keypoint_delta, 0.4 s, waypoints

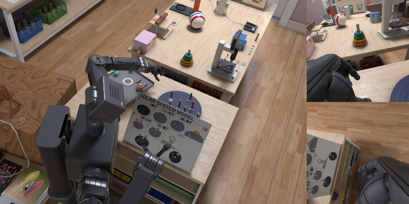R 88 986 613, -27 47 84, 53 80 -28, 81, tips 13 -10 103, 18 89 104, 3 90 105, -11 90 102, -24 88 86. L 169 1325 1414, 51 85 -17, -31 0 -95, 25, tips 12 -13 105, 13 -65 105, 5 -37 63, -8 -34 55, -18 -33 50. Base. Camera 1444, 7 74 67, 100 -10 0

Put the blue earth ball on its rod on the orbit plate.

R500500500t500500500i500500500m500500500r500500500l500500500 L357532560536496566486495577t500500500i500500500m500500500l500500499 B500500500
